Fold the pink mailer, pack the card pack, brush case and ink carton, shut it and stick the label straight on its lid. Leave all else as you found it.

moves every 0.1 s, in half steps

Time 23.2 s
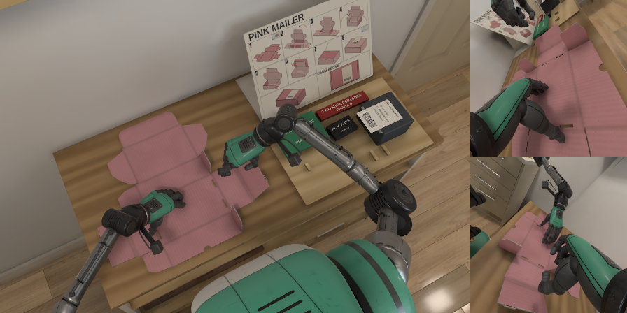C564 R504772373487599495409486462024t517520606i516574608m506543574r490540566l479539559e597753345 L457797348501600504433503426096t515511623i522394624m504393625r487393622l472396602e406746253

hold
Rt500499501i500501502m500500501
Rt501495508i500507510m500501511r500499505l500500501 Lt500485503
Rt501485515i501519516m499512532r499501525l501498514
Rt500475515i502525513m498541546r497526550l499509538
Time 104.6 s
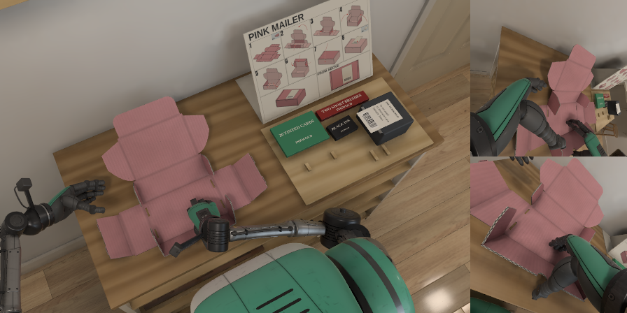C564 R479796341502600495456505590096t516488623i521606624m504605624r488607622l472605602e570772334 L417771355596523514526439425096t515519619i521387620m504386621r488386617l472389597e402737248

Rm501502502 L497520523478474477500e501500507
R502516501m501503502 L495518522480474478500
L494518524481474476500
L494518524479474475500
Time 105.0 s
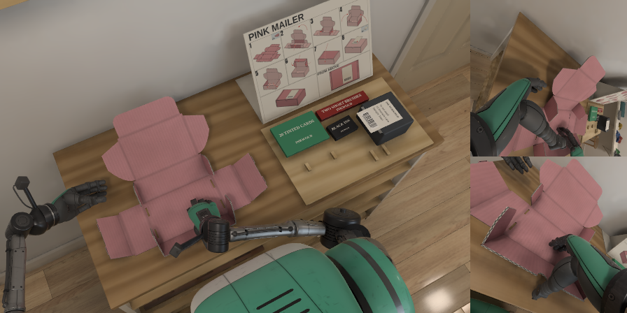C564 R480796341501600496456504590096t516488623i521606624m504605625r488607622l472605602e570772334 L417774359595511529527424440096t515519619i521387620m504386621r488386617l472389597e402738250

L497518523480476478500
Rm501504501 L498512517487484486500
Rm501505501
hold
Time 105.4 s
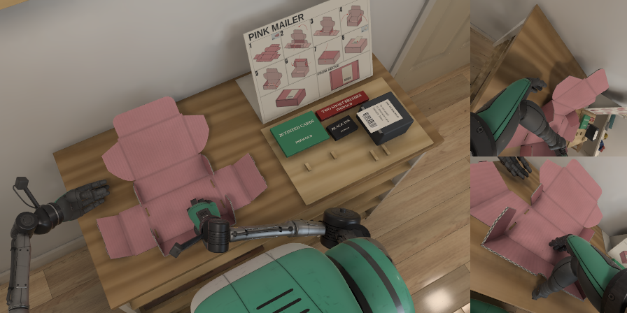C564 R480796341501600496456504590096t516488623i521606624m504605625r488607622l472605602e570772334 L416776363592504539525416451096t515519619i521387620m504386621r488386617l472389597e403739251

hold
Rm501506501
L499500502
L500498500
hold
